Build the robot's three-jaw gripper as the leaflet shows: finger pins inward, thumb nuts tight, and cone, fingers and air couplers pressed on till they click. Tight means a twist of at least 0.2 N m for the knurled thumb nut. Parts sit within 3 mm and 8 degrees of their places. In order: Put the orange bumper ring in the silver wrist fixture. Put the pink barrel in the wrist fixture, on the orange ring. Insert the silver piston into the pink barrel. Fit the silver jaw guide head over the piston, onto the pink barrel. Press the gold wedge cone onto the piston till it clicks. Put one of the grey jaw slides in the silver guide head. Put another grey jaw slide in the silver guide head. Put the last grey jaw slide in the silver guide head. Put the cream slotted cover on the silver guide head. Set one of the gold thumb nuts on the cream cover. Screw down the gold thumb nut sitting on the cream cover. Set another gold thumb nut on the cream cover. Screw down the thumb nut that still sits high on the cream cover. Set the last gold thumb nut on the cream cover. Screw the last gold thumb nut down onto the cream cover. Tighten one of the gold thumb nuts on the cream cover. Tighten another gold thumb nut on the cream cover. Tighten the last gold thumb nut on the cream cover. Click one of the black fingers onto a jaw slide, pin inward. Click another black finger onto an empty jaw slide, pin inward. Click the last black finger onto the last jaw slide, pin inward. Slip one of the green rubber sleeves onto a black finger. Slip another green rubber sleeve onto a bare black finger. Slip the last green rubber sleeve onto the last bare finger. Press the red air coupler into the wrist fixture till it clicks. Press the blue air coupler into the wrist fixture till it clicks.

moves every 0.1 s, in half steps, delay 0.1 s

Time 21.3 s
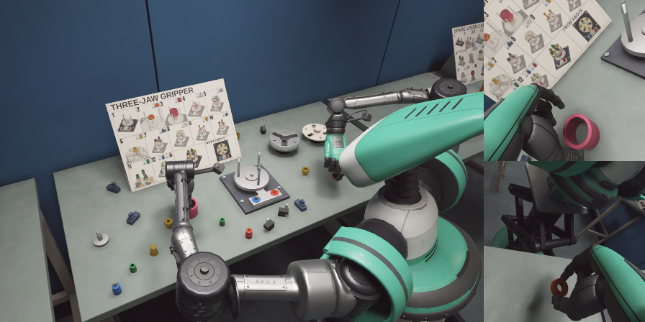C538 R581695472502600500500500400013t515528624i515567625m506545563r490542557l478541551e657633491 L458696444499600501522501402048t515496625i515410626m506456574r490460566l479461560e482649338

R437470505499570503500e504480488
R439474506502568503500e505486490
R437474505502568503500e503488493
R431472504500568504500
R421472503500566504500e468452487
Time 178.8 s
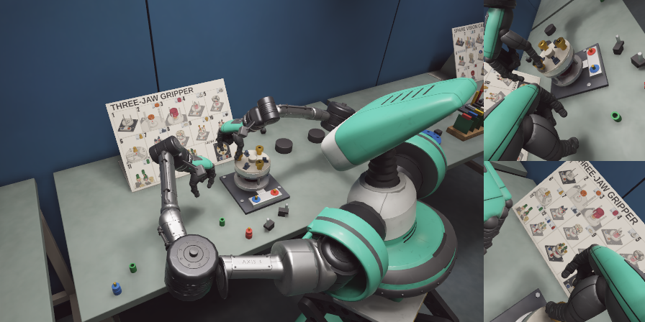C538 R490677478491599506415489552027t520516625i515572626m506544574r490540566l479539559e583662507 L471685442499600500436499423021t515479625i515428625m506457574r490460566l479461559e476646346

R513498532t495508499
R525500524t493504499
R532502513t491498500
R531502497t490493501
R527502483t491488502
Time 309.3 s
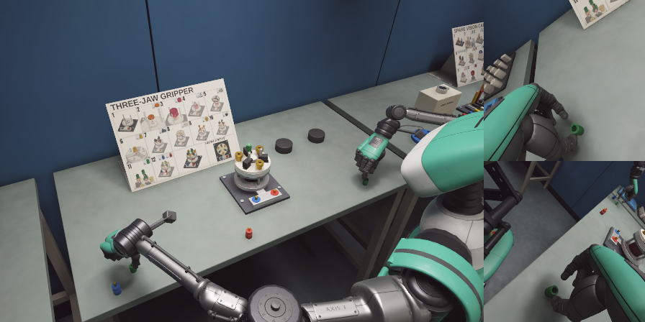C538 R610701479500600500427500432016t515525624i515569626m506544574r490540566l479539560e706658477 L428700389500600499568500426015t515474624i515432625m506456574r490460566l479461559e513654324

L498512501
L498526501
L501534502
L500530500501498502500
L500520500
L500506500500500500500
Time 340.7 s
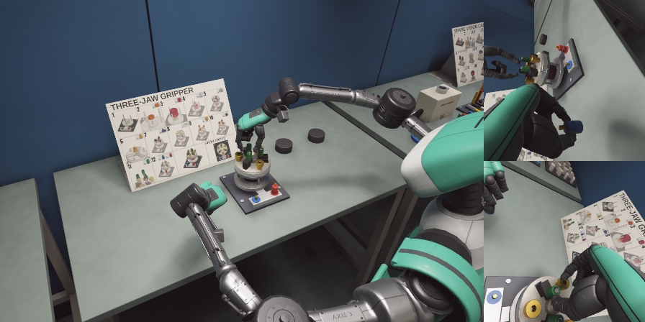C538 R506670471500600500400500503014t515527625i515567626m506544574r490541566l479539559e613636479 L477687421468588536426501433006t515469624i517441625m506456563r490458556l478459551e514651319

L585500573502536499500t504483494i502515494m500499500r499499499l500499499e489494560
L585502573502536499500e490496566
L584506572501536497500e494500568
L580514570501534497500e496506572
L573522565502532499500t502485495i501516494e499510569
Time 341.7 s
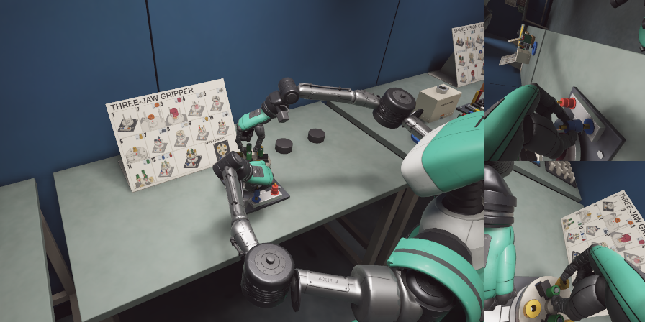C538 R506670471500600500400500503014t515527625i515567626m506544574r490541566l479539559e613636479 L512694452491588547403502478006t517469624i516441625m506455563r489457555l478458550e512653347

hold
L500502500500500504500
L498506501502500506500
L499506503
L501506502t500484495
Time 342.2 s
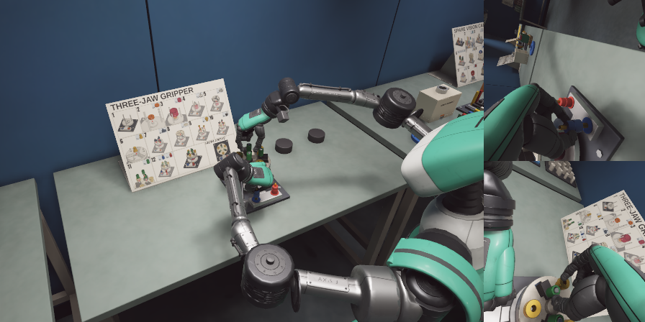C538 R506670471500600500400500503014t515527625i515567626m506544574r490541566l479539559e613636479 L512695452489587548402500478006t517469624i516441625m506455563r489457555l478458550e512653346

L502506503
L502506503
L501504502
L501506497
hold
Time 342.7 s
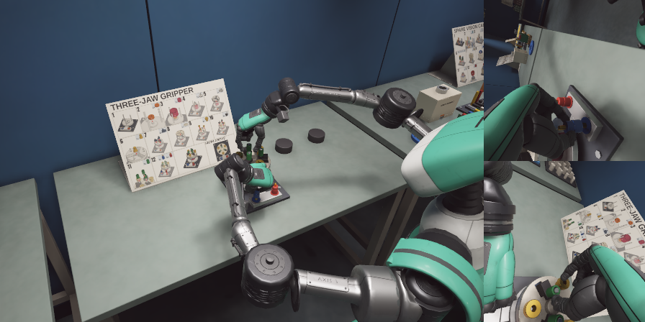C538 R506670471500600500400500503014t515527625i515567626m506544574r490541566l479539559e613636479 L512696452489587548402500478006t516469624i516441625m506455563r489457555l478458550e512654347

hold
hold
L500504500498500501500t502481494i503519493l500500501
L501510502t503475490i505525489
L501512502t503474490i505526488
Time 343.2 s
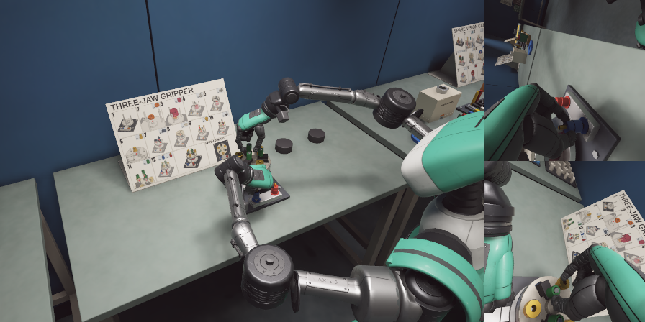C538 R506670471500600500400500503014t515527625i515567626m506544574r490541566l479539559e613636479 L512698452489587547402499478005t516468624i516440625m506455563r489457556l478458551e512654347

L500510500t503474490i505527488l501500500
L500508500
L500510500
L500514500
L500516500
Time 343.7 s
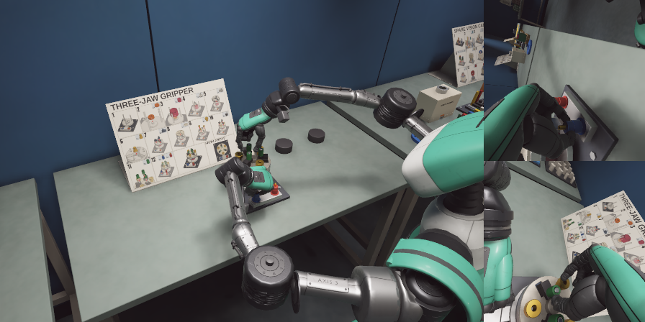C538 R506669470500600500400500503014t515527625i515567626m506544574r490541566l479539559e613636479 L512699452488587548402499478005t515468624i516441625m506455563r489457556l478458551e512655347

L500520500
L498522501
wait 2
Lt506473489
Lt504474490
hold
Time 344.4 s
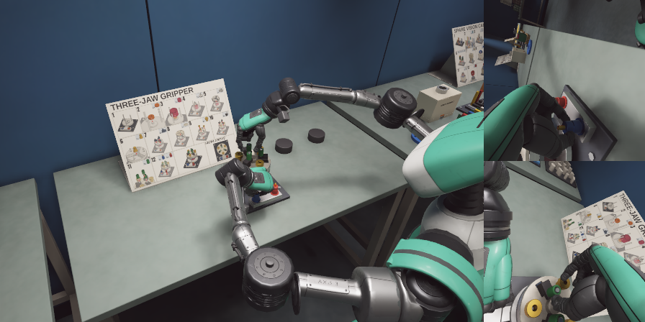C538 R507670470500600500400500503014t515527625i515567626m506544574r490541566l479539559e613636479 L512699452488587548403499478005t514468624i516441625m506455563r489457556l478458551e512656347

L499512503
L499506503
L499500503
L499494503498500501500e501488502
hold
hold
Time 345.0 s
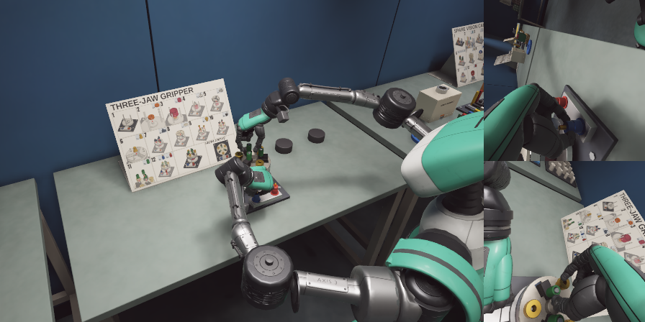C538 R506670471500600500400500504014t515527625i515567626m506544574r490541566l479539559e613636479 L512699452488587547403499478005t515469624i517441625m506455563r489457556l478458551e512655347

L500496500
hold
Lt502479493i503521492
L498498501t501493498i501507498
L500500500t500501500i499500500
Lt499501500i499499500
Lt499501500i499498500
L500498500t500502499i500498499
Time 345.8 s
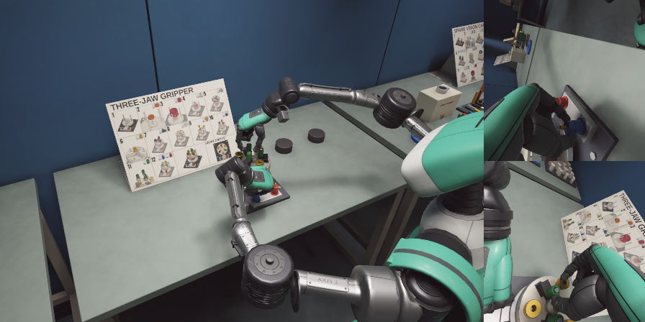C538 R506670471500600500400500504014t515527625i515567626m506544574r490541566l479539559e613636479 L512699452488587547403499478009t516471624i517439626m506455563r489457556l478458551e512654347

L500492500t500505500i500494499m500500502r500501501l500501501
L500472500i499493499m500500504r500501502l500500503
L501452497t500502500i499495500m500500506r500500505l500501503
L503436482m500500506r500501504l501502506
L505432459m500500505r500502507l501501503e499472462
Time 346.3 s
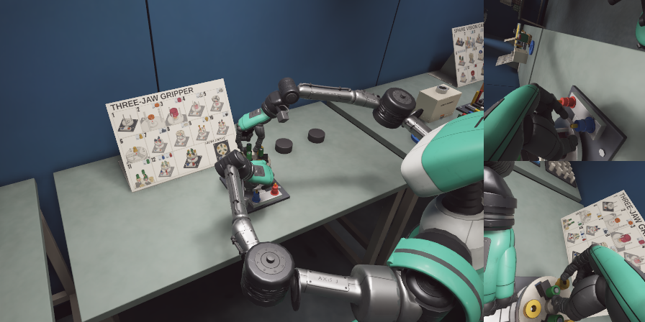C538 R506670471500600500400500504014t515527625i515567626m506544574r490541566l479539559e613636479 L512693452488587547403499478016t515475624i516432625m506455567r490458558l478459553e512652347

L506428439i499500500m500500502r500501505l500500503e501472442
L507432426m500500502r500500504l500500502e503478434
L507444436e505484445
L504462455m500500502e506486461
L505482478e503496482
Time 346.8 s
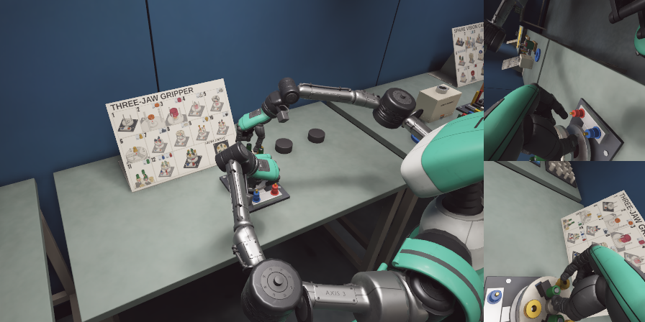C538 R506669470500600500400500503014t515527625i515567626m506544574r490541566l479539559e613636479 L514675437488587548403499478016t516475624i515431625m507456572r490459566l478460558e512647333

L503494493m500501501l501501501e501498494
Lm500501501
hold
R502498499
R502484499 L500500500
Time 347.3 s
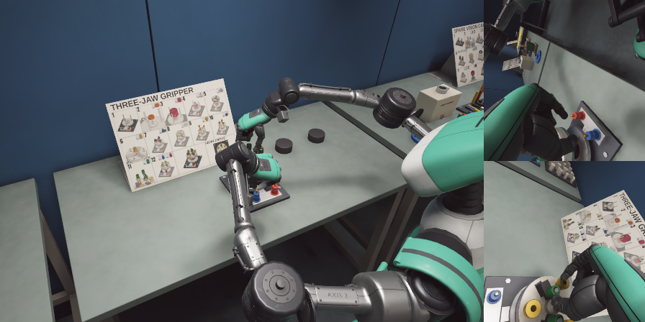C538 R506670471500600500400500504014t515527625i515567626m506544574r490541566l479539559e613636479 L514674435488587547403499478016t516475624i515431625m507457574r490459566l479461559e513645331

R501468502t499498500i500501500
R503454515t499493500i500507500
R507446529t500490500i500509500
R509440544
R510442553
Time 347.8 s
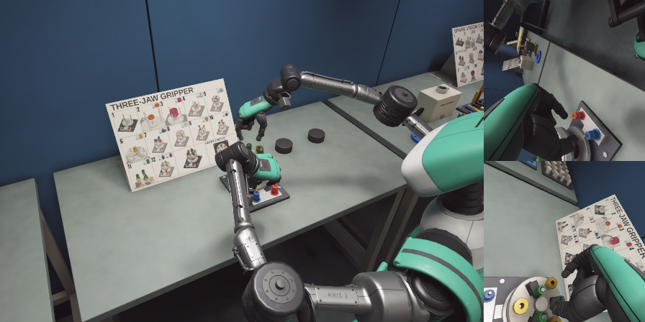C538 R507660475500600500400500504026t515519625i515575626m506544574r490541566l479539559e613633478 L514674435488587547403499478016t516475624i515431625m507457574r490459566l479461559e513645331

R510454546
R508470531
R503484515
R500494504501500502500
hold
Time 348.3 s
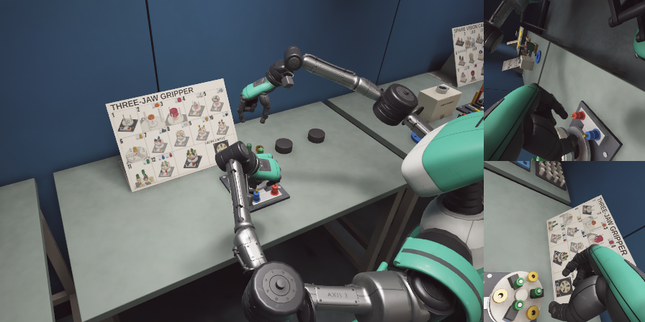C538 R509651483500600500400500504029t515517625i515577626m506544574r490541566l479539559e611631475 L514674435488587547403499478016t516475624i515431625m507457574r490459566l479461559e513645331

hold
hold
hold
hold
hold
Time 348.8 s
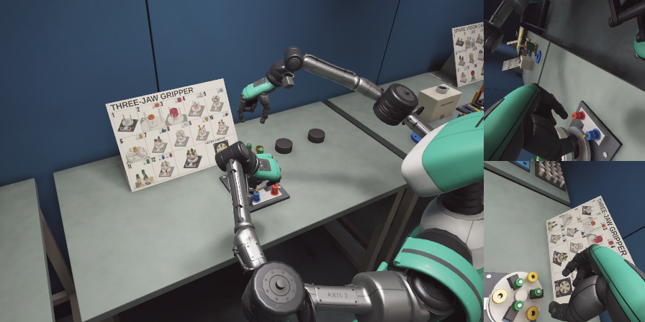C538 R508651483499600501400499504029t515517625i515577626m506544574r490541566l479539559e612631476 L514674435488587547403499478016t516475624i515431625m507457574r490459566l479461559e513645331

hold
hold
hold
hold
hold
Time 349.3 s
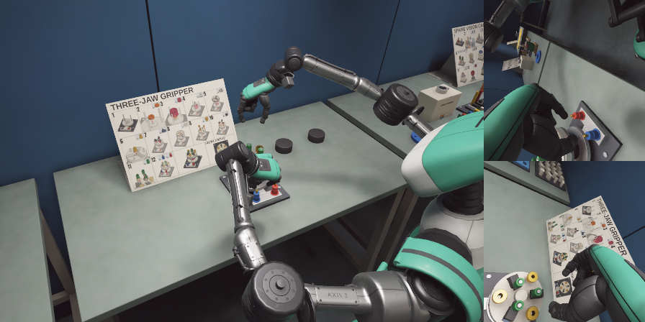C538 R509651483499600501400499504029t515517625i515577626m506544574r490541566l479539559e612631476 L514674435488587547403499478016t516475624i515431625m507457574r490459566l479461559e513645331

done
